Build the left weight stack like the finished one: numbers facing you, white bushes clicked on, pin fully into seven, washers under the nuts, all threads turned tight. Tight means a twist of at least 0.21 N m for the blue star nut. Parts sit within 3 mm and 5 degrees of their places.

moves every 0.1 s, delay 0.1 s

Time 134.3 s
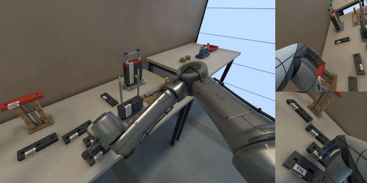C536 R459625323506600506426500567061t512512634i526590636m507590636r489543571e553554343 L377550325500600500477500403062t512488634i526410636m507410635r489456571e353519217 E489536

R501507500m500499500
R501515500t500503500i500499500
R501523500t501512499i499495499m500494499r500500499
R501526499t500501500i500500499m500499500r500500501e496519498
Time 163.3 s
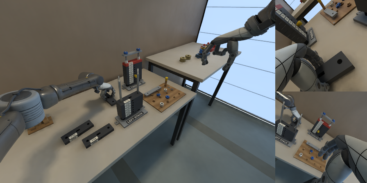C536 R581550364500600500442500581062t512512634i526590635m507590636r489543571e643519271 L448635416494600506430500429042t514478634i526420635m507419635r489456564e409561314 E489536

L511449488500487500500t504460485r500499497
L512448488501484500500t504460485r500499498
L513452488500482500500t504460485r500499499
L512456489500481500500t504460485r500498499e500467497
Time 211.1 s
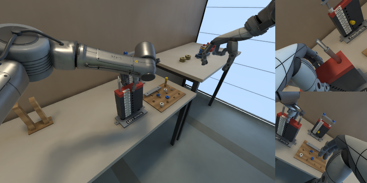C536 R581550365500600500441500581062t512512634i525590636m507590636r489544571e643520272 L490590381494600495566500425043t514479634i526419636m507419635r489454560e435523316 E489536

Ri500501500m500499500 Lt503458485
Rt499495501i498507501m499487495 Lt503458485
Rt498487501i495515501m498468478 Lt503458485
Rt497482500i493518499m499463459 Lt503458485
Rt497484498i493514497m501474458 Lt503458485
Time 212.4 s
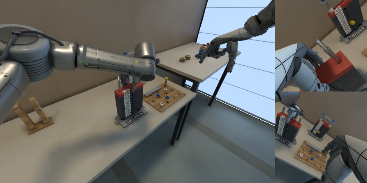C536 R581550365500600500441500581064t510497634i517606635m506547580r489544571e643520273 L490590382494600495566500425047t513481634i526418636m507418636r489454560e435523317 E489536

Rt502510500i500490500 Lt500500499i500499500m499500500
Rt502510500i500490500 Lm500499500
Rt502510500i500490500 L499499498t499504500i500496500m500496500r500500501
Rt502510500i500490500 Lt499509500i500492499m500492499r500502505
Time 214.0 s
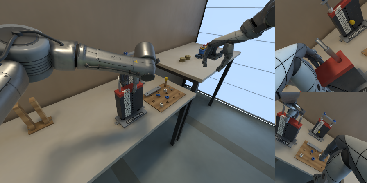C536 R579554367499600499440500580023t514523634i517578636m507547580r489544571e643520274 L490590381494600495566500425062t512488634i526410635m507410635r489457571e435523317 E489536

R480539520497495504500e492504526 L499495499
R478543522496494506500e489506531 L499488499
R477545523496494506500e487509535 L499480498
R477546523495493506500 L499475498501501500500
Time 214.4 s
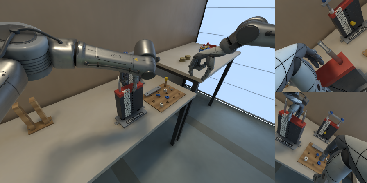C536 R569573376492599492434500575023t514523634i517578636m507547580r489544571e638523288 L490586381494600495566500425062t512488634i526410635m507410635r489457571e435521316 E489536

R478546524494493507500 L495468496501503500500
R478546524494493507500 L490460494500504499500e488479491
R477546524494492507500 L481456490500506499500e478475487
R476546524494492507500 L472456485500508499500e467475484
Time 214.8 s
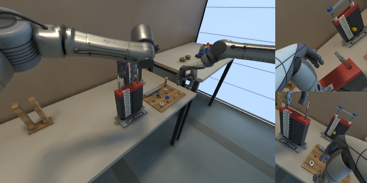C536 R560593386484597481426500567023t514523634i517578636m507547580r489544571e630531304 L486571379495600496561500421062t512488634i526410635m507410635r489457571e428512312 E489536

R476546524494493506500 L463463481500509500500e457480481
R477545523495494505500 L458469479500510499500e452485478
R478544522495494504500 L455475477500511499500
R479541521496495503500 L453480475500512499500
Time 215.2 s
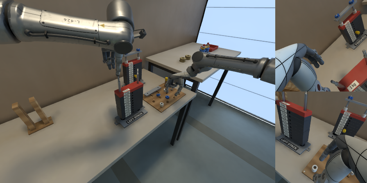C536 R552610395479593472420500560023t514523634i517578636m507547580r489544571e622542317 L473558373495600498551500414062t512488634i526410635m507410635r489457571e414506305 E489536

R482534518497497503500 L451484474500512499500
R487525512499498502500 L450488474499512499500
R492515506 L450489474499513499500e449504462
R496505502 L450492474499513500500e450506458
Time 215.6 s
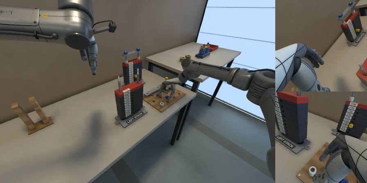C536 R546623402477591466417500556023t514523634i517578636m507547580r489544571e610555327 L453552362496600499535500406062t512488634i526410635m507410635r489457571e391504291 E489536

L449494474500513499500e453509455
L449496474500513499500
L449498475500513499500
L449498475499513499500
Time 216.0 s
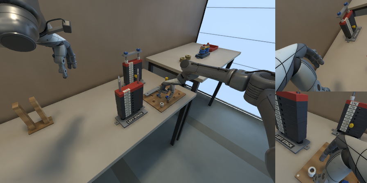C536 R545624402477591467417499556023t514523634i517578636m507547580r489544571e609556328 L430550351497600500514501401062t512488634i526410635m507410635r489457571e367509266 E489536

L449499475499513499500
L450499474500512499500
L451499474500511499500
L450499474499511499500e487507451
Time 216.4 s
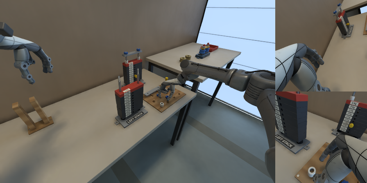C536 R545624403477592467417499556023t514523634i517578636m507547580r489544571e609556328 L412550342498600501498501400062t512488634i526410635m507410635r489457571e358514249 E489536

R500499499499500500500 L450499475499511499500
L450498475500510499500
L452499476500509500500
L455499477499507500500
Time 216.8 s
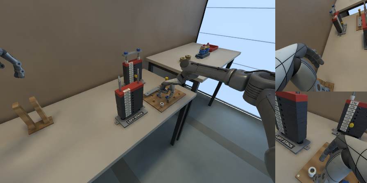C536 R545624403477591466417500556023t514523634i517578636m507547580r489544571e608556328 L391550332500600501483501401062t512488634i526410635m507410635r489457571e353517228 E489536

L463499481499505500500
L474499486499504500500
L485499491
L493499496
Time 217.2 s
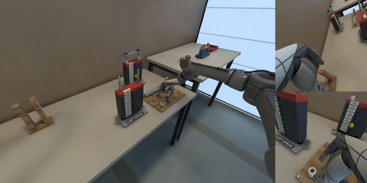C536 R545624403477591466417500556023t514523634i517578636m507547580r489544571e608557329 L376550325501600500476500403062t512488634i526410635m507410635r489457571e353519217 E489536

hold
hold
hold
hold
hold
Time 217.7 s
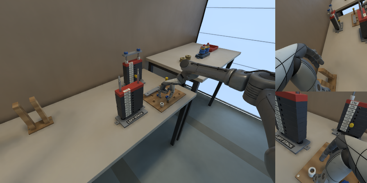C536 R545624403477591466417500556023t514523634i517578636m507547580r489544571e608557329 L376550325500600499476499403062t512488634i526410635m507410635r489457571e352519217 E489536

R502499499 L502499500
hold
L502499500
R501499499
hold
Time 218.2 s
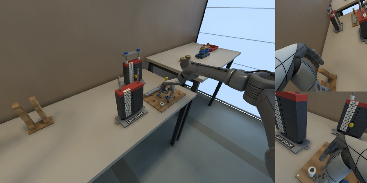C536 R546624403477591466417500556023t514523634i517578636m507547580r489544571e608557328 L376550325500600499476499403062t512488634i526410635m507410635r489457571e352519217 E489536

R500500499t500503500i499498500e497498501
R498504495t501504499i500497499
R495509492t501509498i501491498m500500498r500500499
R494516490t500501500i500498500m500500499r500500501
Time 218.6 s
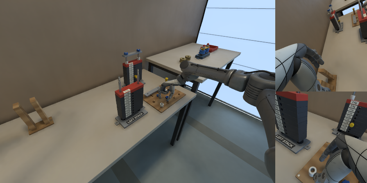C536 R545626402477591466417500556018t515527634i517575635m507547580r489544571e608557328 L376551325501600499476500403062t512488634i526410635m507410635r489457571e352520217 E489536

R495519491501500500500t500505499i500495499m500500499r500500499
R497519494t500510498i501490498m500500497r500500497
R499515497t499497501i499502501m500500501r500500501
R500508498r500500502
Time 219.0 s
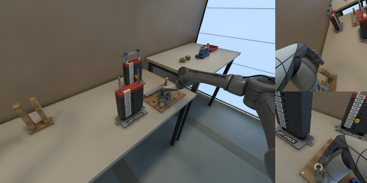C536 R543633399477591467417499556008t516533633i517568634m507547577r489544569e609560328 L376551325500600499476499403062t512488634i526410635m507410635r489457571e352520217 E489536

R500505498t499493501i499507501
Rt500498500i500502500
hold
Rt501503500i500498500
Rt501505500i500495500
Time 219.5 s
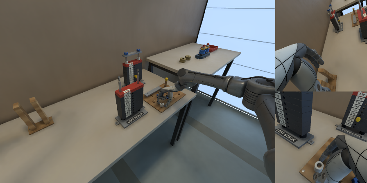C536 R543635399477591467417500556018t515527634i517575635m507547580r489544571e609562328 L376551325500600499476499403062t512488634i526410635m507410635r489457571e352520217 E489536

Ri500495500
Rt501504500i500495500
Rt500503500i500495500
Rt500503500i500494500
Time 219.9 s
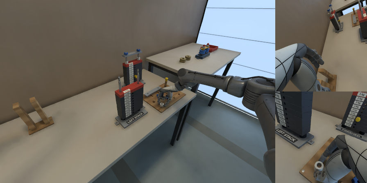C536 R543635399477591467417500556010t515532634i517570636m507547580r489544571e609562328 L376551325500600499476499403062t512488634i526410635m507410635r489457571e352520217 E489536

Rt500503499i500495498
Rt500509497i501489496m500500497r500500497
Rt501516495i503484494
Rt501516495m500500496r500500497
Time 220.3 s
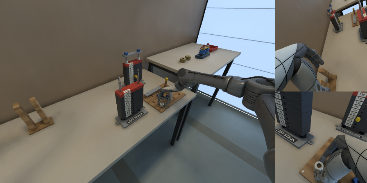C536 R543635399477591467417499556009t516532634i516568635m507547578r489544570e609562328 L376551325500600499476499403062t512488634i526410635m507410635r489457571e352520217 E489536

R501498499t501516495i503484495m500500497r500500497
R500491499t501516496i502484495m500500497r500500497
R499483498t501515496m500500497r500500497
R495475491500502500500t501515496m500500497r500501497e508481496
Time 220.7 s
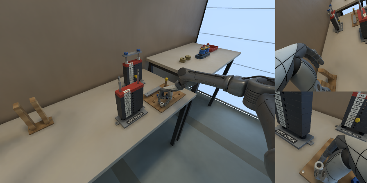C536 R543633399477591467417500556008t516533634i517567635m507547574r489544566e609561327 L376551325500600499476499403062t512488634i526410635m507410635r489457571e352520217 E489536

R491470482500505500500t501516495m500500497r500501497e515473491
R486463474500509500500t501516495m500500497r500501497e520464485
R482458470500512500500t501516495m500500497
R481458467500515500500t501516495m500501497r500501498
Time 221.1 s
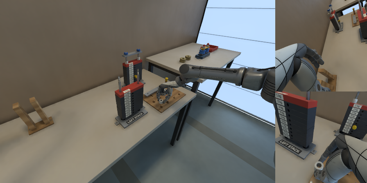C536 R538620392474592469423500564008t516533634i517567635m507547570r489545562e616549323 L376551325500600499476499403062t512488634i526410635m507410635r489457571e352519217 E489536

R480456467500517500500t501516495
R477457469500518500500t501516495m500501499r499501499
R473457472499518501500t501516495
R470457476499519501500t501516495
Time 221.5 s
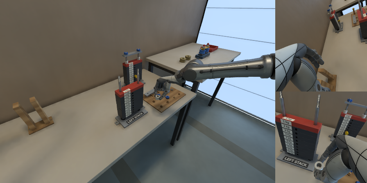C536 R527600378467592478443500582009t516533634i517567635m507548568r489546560e622527313 L376550326501600499476499403062t512488634i526410635m507410635r489457571e352519217 E489536

R468458480499520501500t501516495
R465459484500520501500t501516495
R462459489500520501500t501516495
R459460493500519500500t501516495e472483518
